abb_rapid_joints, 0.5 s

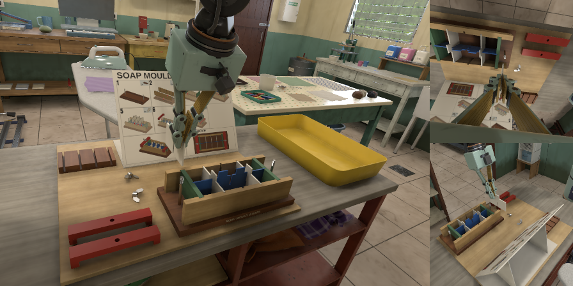R joints 27 41 89 20 62 52, 784 -264 207, -2 34 -94, -100 -1 2, 3. Torso joints 155. Camera 562 -785 484, 46 77 -45, 88 -46 13
MoveAbsJ [26.6,41.2,88.8,19.8,61.9,51.6], vmax, fine, tool0;
g_MoveTo 2.7;
Set_torso [154.8];

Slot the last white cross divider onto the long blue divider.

MoveAbsJ [26.7,50.6,65.3,18.4,74.3,56.2], vmax, fine, tool0;
g_MoveTo 0.0;
